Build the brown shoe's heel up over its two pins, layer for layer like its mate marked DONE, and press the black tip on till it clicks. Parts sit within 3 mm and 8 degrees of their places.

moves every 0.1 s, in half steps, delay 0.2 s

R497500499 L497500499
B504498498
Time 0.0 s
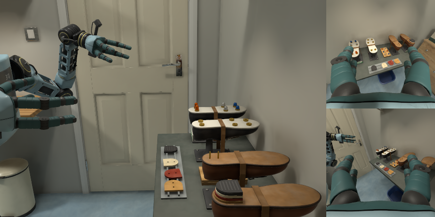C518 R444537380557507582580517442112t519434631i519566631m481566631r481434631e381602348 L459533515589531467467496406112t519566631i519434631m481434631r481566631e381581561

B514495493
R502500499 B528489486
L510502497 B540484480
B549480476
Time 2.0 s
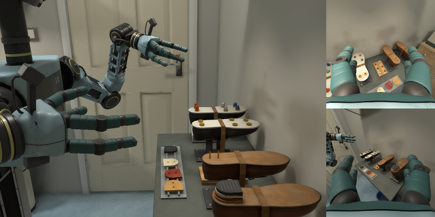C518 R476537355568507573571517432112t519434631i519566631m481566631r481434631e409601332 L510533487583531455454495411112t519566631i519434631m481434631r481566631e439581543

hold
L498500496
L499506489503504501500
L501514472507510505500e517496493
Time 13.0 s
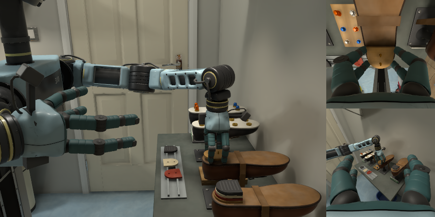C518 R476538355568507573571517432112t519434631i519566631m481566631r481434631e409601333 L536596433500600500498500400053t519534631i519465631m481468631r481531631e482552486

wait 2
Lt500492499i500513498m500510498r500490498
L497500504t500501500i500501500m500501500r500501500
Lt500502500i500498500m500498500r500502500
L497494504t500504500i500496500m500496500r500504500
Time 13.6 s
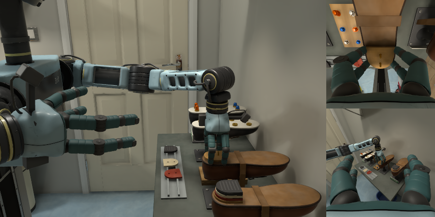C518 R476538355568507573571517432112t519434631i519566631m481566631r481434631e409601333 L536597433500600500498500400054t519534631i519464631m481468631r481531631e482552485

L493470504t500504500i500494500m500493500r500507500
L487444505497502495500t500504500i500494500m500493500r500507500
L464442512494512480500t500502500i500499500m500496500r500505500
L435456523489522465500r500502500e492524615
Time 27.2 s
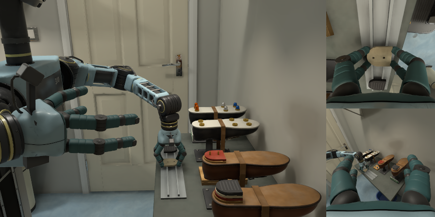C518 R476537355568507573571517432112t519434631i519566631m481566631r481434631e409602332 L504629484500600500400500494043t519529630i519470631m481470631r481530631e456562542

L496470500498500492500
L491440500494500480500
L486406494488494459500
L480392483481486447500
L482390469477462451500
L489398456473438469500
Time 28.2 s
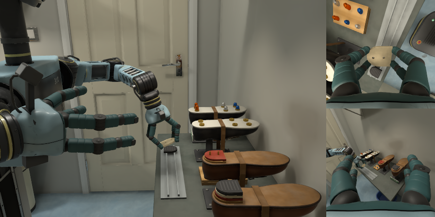C518 R476537355568507573571517432112t519434631i519566631m481566631r481434631e409602332 L502605477532594491411527463043t519529630i519470631m481470631r481530631e447555549

L509450439464400510500e564498449
L519456436465402511500
L529460435465402511500
L537464433464402510500
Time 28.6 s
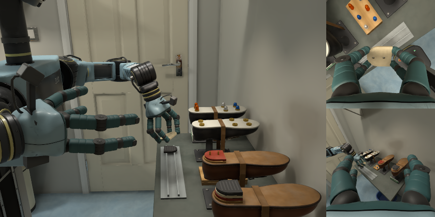C518 R476537355568507573571517432112t519434631i519566631m481566631r481434631e409602333 L503596468533594490445511417043t519529630i519470631m481470631r481530631e456554543

L544468432464402510500
L549474434464402510500
L554478436466402509500
L558484438467402510500
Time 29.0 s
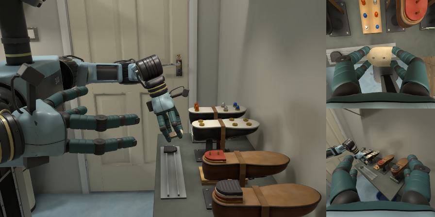C518 R476538355568507573571517432112t519434631i519566631m481566631r481434631e409602332 L509589457533594490497491400043t519529630i519470631m481470631r481530631e466556532

L561488439469402514500
L563494443472402519500
L563498447478402527500
L561502452484402533500
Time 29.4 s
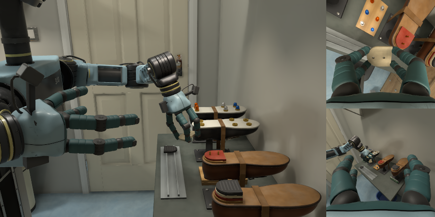C518 R476538355568507573571517432112t519434631i519566631m481566631r481434631e409602332 L518587446531595491551475418043t519529630i519470631m481470631r481530631e474557519

L558510456490404537500
L557516461495408539500
L551522469501424533500
L543522478503444528500
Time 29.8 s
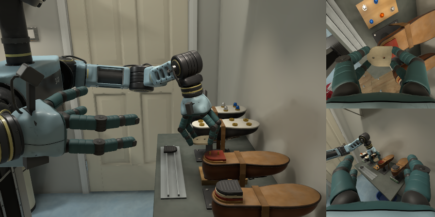C518 R476538355568507573571517432112t519434631i519566631m481566631r481434631e409602332 L529587437518598495590482461043t519529630i519470631m481470631r481530631e480555502

L528520488504468516500
L514514497
hold
hold
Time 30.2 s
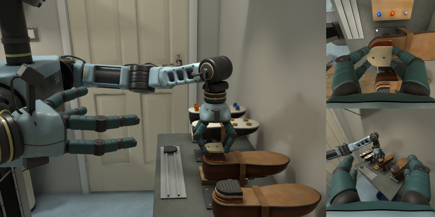C518 R476538355568507573571517432112t519434631i519566631m481566631r481434631e409602332 L536591432500600500600500496043t519529630i519470631m481470631r481530631e482551485

hold
hold
hold
L497502504
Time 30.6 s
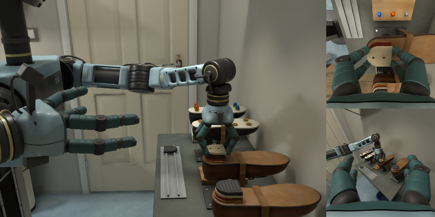C518 R476538355568507573571517432112t519434631i519566631m481566631r481434631e409602332 L537592433500600500600500498043t519529630i519470631m481470631r481530631e481551484

L497506504
L497510504
L497510504
L497510504500498500500
L497510504
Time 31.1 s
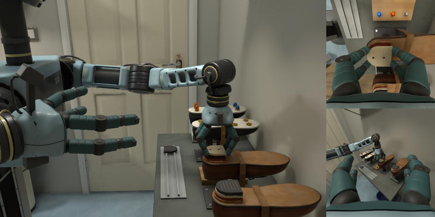C518 R476538355568507573571517432112t519434631i519566631m481566631r481434631e409602332 L537593433500600500600500498043t519529630i519470631m481470631r481530631e481552484

L496510502
L496510502
hold
hold
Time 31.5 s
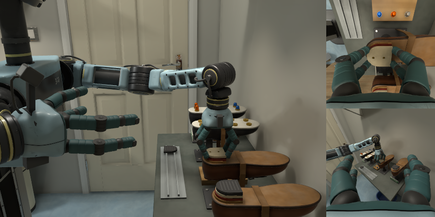C518 R476538355568507573571517432112t519434631i519566631m481566631r481434631e409602332 L537594433500600500600500498043t519529630i519470631m481470631r481530631e481553484

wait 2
Lt500493499i500512497m500512497r500488497
L499500503t500501500i500501500m500501500r500501500
Lt500502500i500498500m500498500r500502500
L497496504t500504500i500496500m500496500r500504500
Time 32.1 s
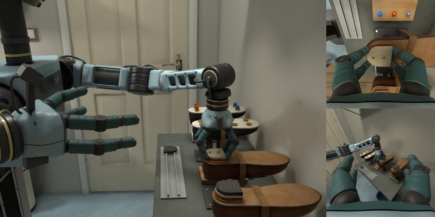C518 R476538355568507573571517432112t519434631i519566631m481566631r481434631e409602332 L536595433500600500600500499043t519530630i519470631m481470631r481530631e481553484

L489476506498500496500t500506500i500494500m500494500r500505500
L478454514497500490500i500493500m500494500r500505500
L454450533497500477500i500496500m500496500e498500596
L428466556495502464500e486512642
